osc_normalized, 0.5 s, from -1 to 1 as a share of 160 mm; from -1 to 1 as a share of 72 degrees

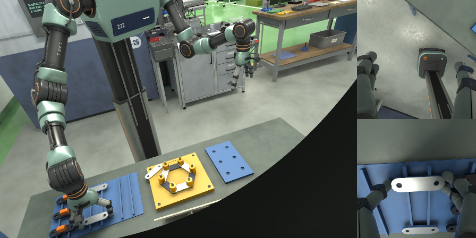R 393 -546 22, 0 0 -100, -51 -86 0, 83, tips 0 -50 146, 12 50 147, -12 50 147. L 497 260 210, 0 0 -100, 0 -100 0, 126, tips 0 75 145, 12 -74 147, -12 -74 147. Base. Camera 937 -578 680, -61 55 -58, 73 67 -14

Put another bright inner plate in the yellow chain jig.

[0.008, 0.021, 0.089, 0.000, 0.000, 0.000, -0.05, 0.000, 0.034, 0.000, 0.000, -0.030, -0.001, 0.000, -0.025, -0.001, 0.000, 0.000, 0.000, 0.000, 0.000, 0.000, -1.00, 0.000, 0.000, 0.000, 0.000, 0.000, 0.000, 0.000, 0.000, 0.000, 0.000, 0.000, 0.000]
